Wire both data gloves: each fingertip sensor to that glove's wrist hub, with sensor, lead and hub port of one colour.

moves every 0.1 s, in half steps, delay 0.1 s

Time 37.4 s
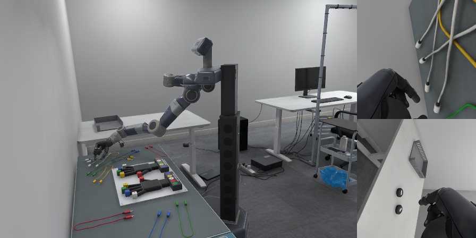C514 R515591817503577564400500504072t515488623i515606624m506543574r490540566l479539560e477548749 L361658641486556418598499482012t515472624i515433626m506456574r490460566l478461559e460610638

L503500500
hold
hold
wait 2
L503496500
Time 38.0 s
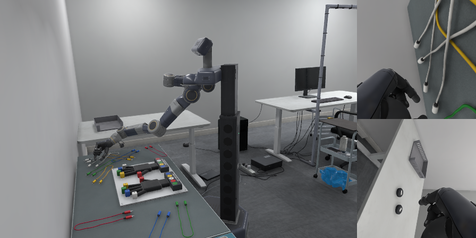C514 R515591817503577564400500504072t515488623i515606624m506543574r490540566l479539560e477548749 L361659641485556418598500482012t515472624i515433626m506456574r490460566l478461559e460610638

hold
L503498500
L503498500
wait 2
L502510493500502503500
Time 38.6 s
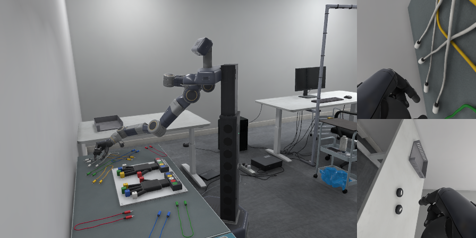C514 R515591817503577564400500504072t515488623i515606624m506543574r490540566l479539560e477548749 L361658641485556418598500482012t515472624i515433626m506456574r490460566l478461559e460610638

L499520484501504504500
L499528484501502504500
L501528489
L500524494
